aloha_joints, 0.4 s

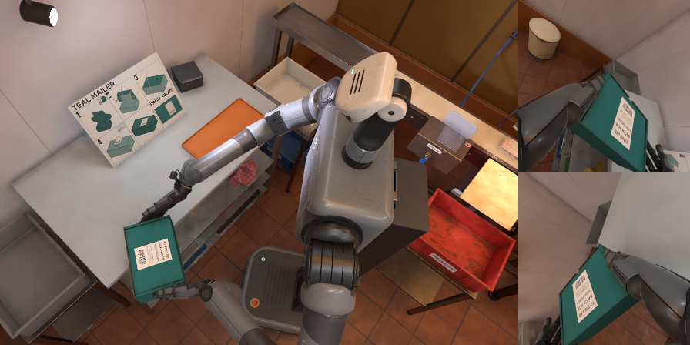R joints 26 24 -51 76 85 -28 55, 539 67 1002, -22 95 -21, 81 6 -58, 28, tips 58 103 74, 33 143 97, 6 153 101, -22 144 97. L joints -11 53 -35 111 156 28 5, 461 202 1004, 70 -67 -23, -46 -68 58, 27, tips 58 -103 74, 33 -142 98, 6 -152 102, -22 -143 99. Torso joints 935. Base. Camera 233 439 2156, 2 -50 -87, -98 -20 9
[-0.188, 0.928, -0.617, 1.934, 2.715, 0.484, 0.090, 0.28, 0.058, -0.103, 0.074, 0.033, -0.142, 0.098, 0.006, -0.152, 0.102, -0.022, -0.143, 0.099, 0.454, 0.416, -0.894, 1.323, 1.476, -0.487, 0.959, 0.29, 0.058, 0.103, 0.074, 0.033, 0.143, 0.097, 0.006, 0.153, 0.101, -0.022, 0.144, 0.097, 0.935, 0.000, 0.000, 0.000]

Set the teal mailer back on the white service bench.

[-0.187, 0.918, -0.611, 1.928, 2.689, 0.436, 0.103, 0.15, 0.058, -0.103, 0.074, 0.033, -0.144, 0.095, 0.005, -0.141, 0.113, -0.021, -0.143, 0.097, 0.457, 0.402, -0.881, 1.314, 1.537, -0.518, 0.893, 0.13, 0.058, 0.103, 0.074, 0.033, 0.139, 0.100, 0.006, 0.140, 0.114, -0.022, 0.143, 0.098, 0.935, 0.001, 0.000, -0.007]
